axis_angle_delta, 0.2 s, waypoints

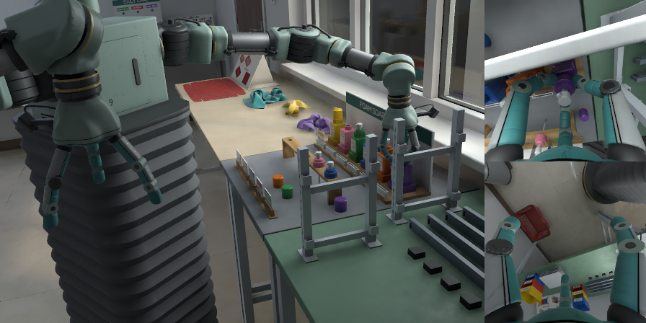R 437 -286 334, 0 0 -100, 0 100 0, 142, tips 0 -82 147, 71 41 147, -71 41 147. L 520 577 101, 4 5 -100, 94 -33 2, 27, tips 0 21 146, 20 -11 146, -19 -11 145. Base. Camera 1024 -612 620, -63 68 -37, 75 65 -9

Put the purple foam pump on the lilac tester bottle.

right position: 0.0 0.1 0.0
left position: -0.1 0.1 -0.2; rotation: 0.04 0.07 -1.00 34.2; gripper: 1.3; thumb: 0.0 -2.1 -1.0; index: -2.4 1.4 -1.4; middle: 2.5 1.3 -1.5
base: 0.0 0.0 0.0
